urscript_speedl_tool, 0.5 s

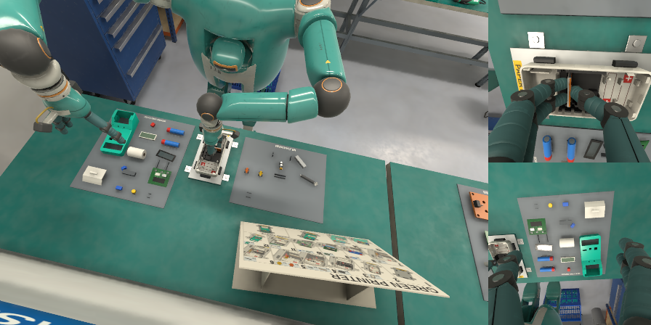R -349 527 342, 0 100 0, -98 0 22, 126, tips 0 -75 146, 12 74 147, -12 74 147. L -49 723 428, 1 100 6, -22 6 -97, 0, tips 0 8 145, 12 -9 146, -12 -8 146. Base. Camera 761, 7 89 46, 100 -8 0

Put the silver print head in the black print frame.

speedl(in_tool([0.000, 0.000, 0.000, 0.00, 0.00, 0.00]), a=5) # right
rq_move(0) # right
set_thumb([0.000, 0.000, 0.000]) # right
set_index([0.000, 0.000, 0.000]) # right
set_middle([0.000, 0.000, 0.000]) # right
speedl(in_tool([0.000, 0.000, 0.000, 0.00, 0.00, 0.00]), a=5) # left
rq_move(236) # left
set_thumb([0.000, 0.025, 0.006]) # left
set_index([0.000, -0.021, 0.005]) # left
set_middle([0.000, -0.021, 0.004]) # left
set_base([0.000, 0.000, 0.000])
